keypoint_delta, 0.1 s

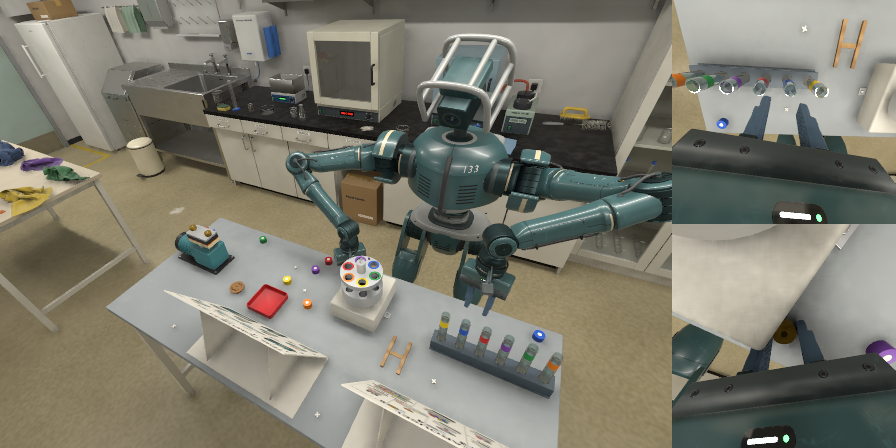R -16 929 860, 0 100 0, -96 0 -28, 34. L 307 722 525, -9 99 -10, -77 0 63, 36. Base. Camera 943, -5 63 78, 100 8 0

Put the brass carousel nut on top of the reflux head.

R500500500468500490532500508 L500500500 B500500500
